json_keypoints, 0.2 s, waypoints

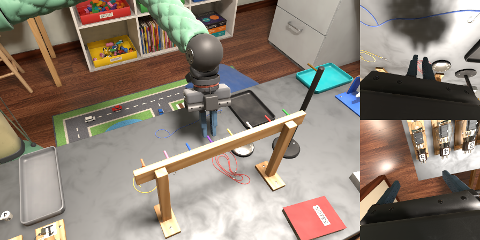R 884 53 178, 0 0 -100, 0 100 0, 110. L 634 835 38, 39 -8 -92, 19 98 0, 13. Camera 1036 586 586, -63 26 -73, 39 92 -1
{"right": {"points": [884.1, 53.0, 298.4, 883.9, -12.3, 178.5, 884.0, 117.7, 178.2]}, "left": {"points": [586.6, 844.5, 148.2, 637.0, 851.3, 38.2, 630.6, 818.6, 38.3]}}

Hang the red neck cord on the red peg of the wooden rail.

{"right": {"points": [884.7, 53.5, 297.6, 884.6, -11.7, 177.7, 884.7, 118.3, 177.5]}, "left": {"points": [618.8, 850.4, 147.8, 665.2, 857.3, 36.2, 658.8, 825.9, 36.2]}}
